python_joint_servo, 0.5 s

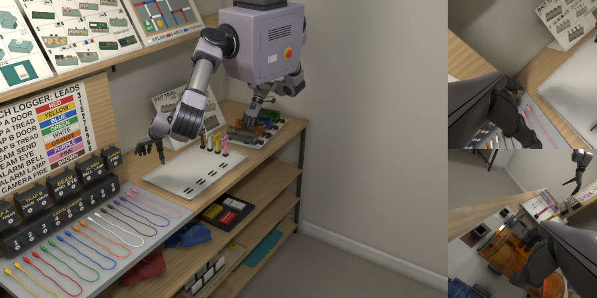R joints 6 22 73 58 -92 -121, 362 -344 49, 12 4 -99, -34 94 0, 51, tips 15 12 125, 23 78 126, 5 77 125, -13 77 121, -34 74 109. L joints -57 48 129 -5 -36 52, 246 377 204, 0 0 -100, -100 0 0, 96, tips 15 12 123, 26 -105 124, 5 -106 125, -16 -106 122, -40 -102 103. Torso joints 793. Base. Camera -1051 1169 1060, 65 -59 -49, -68 -73 -2
right.servo_j([0.109, 0.379, 1.267, 1.004, -1.612, -2.118])
right.gripper.move(0.051)
right.move_thumb(0.015, 0.012, 0.125)
right.move_index(0.023, 0.078, 0.126)
right.move_middle(0.005, 0.077, 0.125)
right.move_ring(-0.013, 0.077, 0.121)
right.move_little(-0.034, 0.074, 0.109)
left.servo_j([-0.993, 0.846, 2.247, -0.086, -0.632, 0.914])
left.gripper.move(0.096)
left.move_thumb(0.015, 0.012, 0.123)
left.move_index(0.026, -0.105, 0.124)
left.move_middle(0.005, -0.106, 0.125)
left.move_ring(-0.016, -0.106, 0.122)
left.move_little(-0.040, -0.102, 0.103)
torso.move(0.793)
base.move(0.000, 0.000, 0.000)

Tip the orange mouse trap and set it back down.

right.servo_j([0.074, 0.409, 1.384, 1.040, -1.651, -2.043])
right.gripper.move(0.060)
right.move_thumb(0.015, 0.006, 0.124)
right.move_index(0.024, 0.085, 0.126)
right.move_middle(0.005, 0.084, 0.125)
right.move_ring(-0.014, 0.083, 0.121)
right.move_little(-0.035, 0.080, 0.110)
left.servo_j([-0.992, 0.844, 2.247, -0.085, -0.633, 0.912])
